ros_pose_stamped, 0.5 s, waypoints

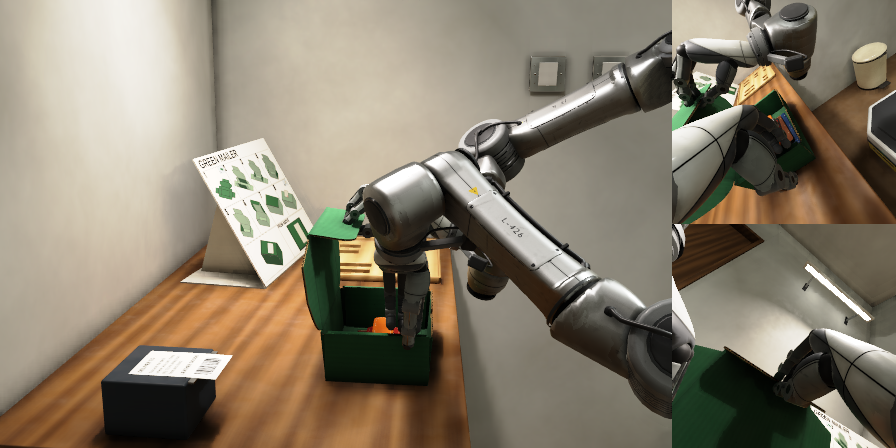R 651 4 212, 94 1 -35, 35 -1 94, 1, tips 17 43 134, 24 59 135, 6 61 135, -11 58 131. L 559 142 91, 1 -1 -100, -2 100 -1, 38, tips 14 -24 134, 25 -78 135, 6 -78 135, -11 -79 131. Base. Camera 538 1118 463, 12 -97 -22, -99 -13 -1
right_pose: {position: {x: 0.6506, y: 0.0035, z: 0.2122}, orientation: {x: 0.582, y: 0.581, z: 0.405, w: 0.400}}
right_gripper: {position: 0.0009}
right_thumb: {thumb_x: 0.0173, thumb_y: 0.0426, thumb_z: 0.1339}
right_index: {index_x: 0.0236, index_y: 0.0587, index_z: 0.1355}
right_middle: {middle_x: 0.0063, middle_y: 0.0607, middle_z: 0.1348}
right_ring: {ring_x: -0.0111, ring_y: 0.0583, ring_z: 0.1314}
left_pose: {position: {x: 0.5590, y: 0.1418, z: 0.0913}, orientation: {x: -0.012, y: 1.000, z: -0.006, w: 0.007}}
left_gripper: {position: 0.0376}
left_thumb: {thumb_x: 0.0141, thumb_y: -0.0238, thumb_z: 0.1344}
left_index: {index_x: 0.0248, index_y: -0.0775, index_z: 0.1352}
left_middle: {middle_x: 0.0064, middle_y: -0.0777, middle_z: 0.1351}
left_ring: {ring_x: -0.0110, ring_y: -0.0786, ring_z: 0.1311}
base: {forward: 0.0000, left: 0.0000, turn_left: 0.000}

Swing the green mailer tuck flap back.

right_pose: {position: {x: 0.6546, y: 0.0040, z: 0.1997}, orientation: {x: 0.575, y: 0.577, z: 0.410, w: 0.409}}
right_gripper: {position: 0.0000}
right_thumb: {thumb_x: 0.0182, thumb_y: 0.0546, thumb_z: 0.1289}
right_index: {index_x: 0.0227, index_y: 0.0513, index_z: 0.1327}
right_middle: {middle_x: 0.0068, middle_y: 0.0564, middle_z: 0.1332}
right_ring: {ring_x: -0.0111, ring_y: 0.0566, ring_z: 0.1305}
left_pose: {position: {x: 0.5592, y: 0.1428, z: 0.0824}, orientation: {x: -0.013, y: 1.000, z: 0.002, w: 0.000}}
left_gripper: {position: 0.0450}
left_thumb: {thumb_x: 0.0142, thumb_y: -0.0228, thumb_z: 0.1344}
left_index: {index_x: 0.0248, index_y: -0.0777, index_z: 0.1352}
left_middle: {middle_x: 0.0074, middle_y: -0.0906, middle_z: 0.1391}
left_ring: {ring_x: -0.0113, ring_y: -0.0789, ring_z: 0.1311}
base: {forward: 0.0000, left: 0.0001, turn_left: 0.000}
